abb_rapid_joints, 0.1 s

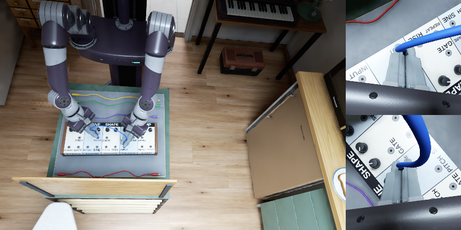R joints -1 41 -9 107 51 36 78, 538 -79 96, 25 46 -85, 88 -47 0, 5. L joints -8 41 -8 110 81 18 75, 573 48 96, 48 -38 -79, -62 -79 0, 5. Torso joints 692. Base. Camera 925 106 1111, -43 13 -89, 1 99 14
T_ROB_R: MoveAbsJ [-1.1,41.1,-8.6,106.6,51.0,35.6,78.0], vmax, fine, tool0;
T_ROB_R: g_MoveTo 5.0;
T_ROB_L: MoveAbsJ [-7.9,40.9,-8.1,110.4,80.5,18.1,75.2], vmax, fine, tool0;
T_ROB_L: g_MoveTo 5.1;
Set_torso [691.6];
Set_base [0.0,0.0,0.0];

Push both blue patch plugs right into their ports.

T_ROB_R: MoveAbsJ [-1.4,40.9,-8.7,106.6,49.3,35.7,79.7], vmax, fine, tool0;
T_ROB_R: g_MoveTo 0.0;
T_ROB_L: MoveAbsJ [-7.9,40.6,-8.1,110.7,79.9,18.1,75.7], vmax, fine, tool0;
T_ROB_L: g_MoveTo 0.0;
